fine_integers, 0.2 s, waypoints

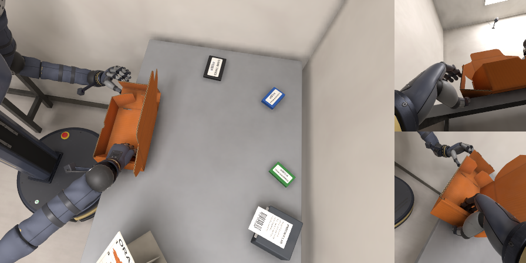R 468 -46 817, 0 2 -100, -2 100 2, 40, tips 15 20 124, 21 74 125, 4 75 125, -13 75 122, -28 77 109. L 392 245 830, 90 -43 -2, -10 -17 -98, 59, tips 15 -10 124, 21 -84 125, 4 -83 125, -13 -84 122, -27 -86 109. Base. Camera 762 -294 1732, -5 41 -91, 98 18 2
46778,-4618,81670,293,-31390,-382,3962,1476,1952,12410,2071,7362,12526,395,7466,12521,-1258,7516,12195,-2795,7678,10921,39193,24513,82955,-11585,14822,-16460,5869,1514,-1009,12425,2125,-8434,12543,421,-8321,12512,-1261,-8401,12188,-2717,-8635,10932,0,0,0

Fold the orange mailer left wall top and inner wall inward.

46715,-4690,80932,286,-31351,-132,2471,1480,2574,12324,2068,7604,12598,396,7515,12573,-1255,7520,12191,-2788,7697,10920,39303,23873,83081,-10875,15770,-14788,5914,1477,-987,12426,2169,-8462,12583,374,-8385,12515,-1264,-8384,12186,-2705,-8634,10932,0,0,0
